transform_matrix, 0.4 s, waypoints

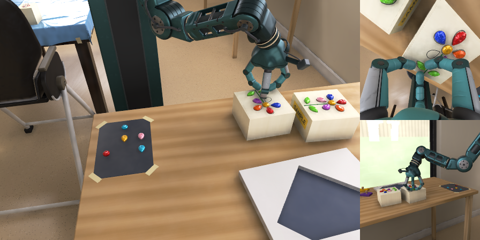R 444 316 835, 0 0 -100, -2 -100 0, 21, tips 0 -19 137, 17 10 137, -15 9 137. Base. Camera 1018 -75 1299, -74 18 -64, 28 96 -5
matrix: 1.000 -0.017 -0.003 0.444 -0.017 -1.000 -0.001 0.316 -0.003 0.001 -1.000 0.835; gripper: 0.021; thumb: 0.000 -0.019 0.137; index: 0.017 0.010 0.137; middle: -0.015 0.009 0.137
base: 0.000 0.000 0.000

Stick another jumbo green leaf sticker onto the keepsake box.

matrix: 1.000 -0.018 -0.002 0.446 -0.018 -1.000 0.000 0.316 -0.002 0.000 -1.000 0.842; gripper: 0.008; thumb: 0.000 -0.012 0.137; index: 0.011 0.006 0.137; middle: -0.009 0.005 0.137
